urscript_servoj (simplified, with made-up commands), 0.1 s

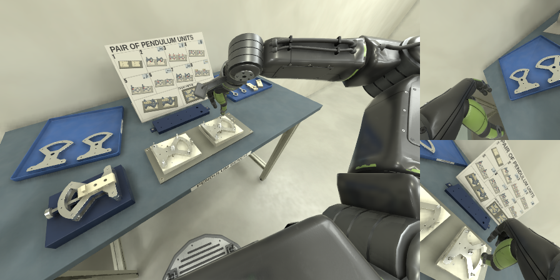R joints 121 51 -103 120 73 -76 52, 474 -189 125, 10 -22 -97, 96 27 4, 15, tips 15 26 125, 15 68 126, 6 44 74, -10 40 66, -21 39 59. L joints 109 86 -75 103 80 -91 30, 419 481 181, 1 0 -100, -96 -26 0, 80, tips 15 1 124, 24 -95 125, 7 -94 125, -10 -40 66, -22 -39 60. Torso joints 289. Base. Camera 96 -25 407, 64 -22 -74, -33 -94 0
right: servoj([2.1127, 0.8866, -1.7952, 2.1010, 1.2782, -1.3323, 0.9123])
right: rq_move(216)
right: set_thumb([0.015, 0.026, 0.125])
right: set_index([0.015, 0.068, 0.126])
right: set_middle([0.006, 0.044, 0.074])
right: set_ring([-0.010, 0.040, 0.066])
right: set_little([-0.021, 0.039, 0.059])
left: servoj([1.8988, 1.5038, -1.3037, 1.8050, 1.3924, -1.5833, 0.5179])
left: rq_move(42)
left: set_thumb([0.015, 0.001, 0.124])
left: set_index([0.024, -0.095, 0.125])
left: set_middle([0.007, -0.094, 0.125])
left: set_ring([-0.010, -0.040, 0.066])
left: set_little([-0.022, -0.039, 0.060])
set_torso([0.289])
set_base([0.000, 0.000, 0.0000])

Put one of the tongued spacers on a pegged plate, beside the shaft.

right: servoj([2.1125, 0.8877, -1.7953, 2.1012, 1.2780, -1.3318, 0.9117])
right: set_little([-0.021, 0.039, 0.060])
left: servoj([1.8990, 1.5034, -1.3035, 1.8057, 1.3922, -1.5841, 0.5188])
left: set_index([0.024, -0.096, 0.125])
left: set_little([-0.021, -0.039, 0.059])
set_base([0.000, -0.001, 0.0017])
